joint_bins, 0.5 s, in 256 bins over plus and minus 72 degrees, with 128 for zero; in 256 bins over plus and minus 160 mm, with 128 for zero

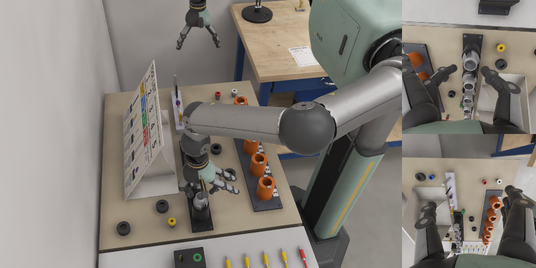R joints 135 72 -140 120 -78 9 -47, 418 -408 1134, 0 1 -100, -100 1 0, 126, tips 0 -75 145, 23 74 147, 0 74 147, -23 74 147. L joints 98 25 -121 88 -65 12 -36, 551 173 1016, -7 1 -100, 99 -13 -7, 46, tips 0 33 145, 23 -103 129, 0 -31 146, -23 -103 129. Torso joints 906. Base. Camera 707 760 1951, -17 -65 -74, -97 24 1

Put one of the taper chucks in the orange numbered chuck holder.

128 128 128 128 128 128 128 255 128 128 128 128 128 128 128 128 128 128 128 128 123 126 127 125 131 125 127 84 128 125 127 128 128 128 128 131 128 128 128 128 128 128 128 128
